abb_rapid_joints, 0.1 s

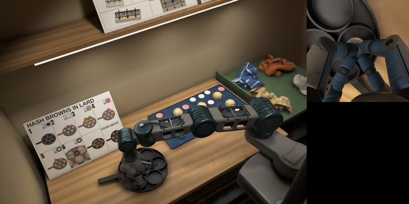R joints -9 -64 73 27 0 80 -16, 380 552 56, 0 0 -100, 0 100 0, 7, tips 0 -12 155, 18 0 158, 0 14 155, -17 0 157. Torso joints 578. Base. Camera -227 685 1024, 69 -30 -66, -47 -88 -9
MoveAbsJ [-9.0,-64.5,72.9,27.1,-0.1,80.2,-16.4], vmax, fine, tool0;
g_MoveTo 6.7;
Set_thumb [0.0,-12.1,155.5];
Set_index [18.4,0.0,157.5];
Set_middle [0.0,13.6,155.5];
Set_ring [-17.1,0.0,157.4];
Set_torso [578.1];
Set_base [0.0,0.0,0.0];

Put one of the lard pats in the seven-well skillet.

MoveAbsJ [-8.3,-65.3,74.6,26.9,0.0,78.5,-16.4], vmax, fine, tool0;
g_MoveTo 2.9;
Set_thumb [0.0,-12.7,155.1];
Set_index [10.5,0.0,154.1];
Set_middle [0.0,9.5,154.1];
Set_ring [-9.6,0.0,153.7];
Set_torso [574.8];
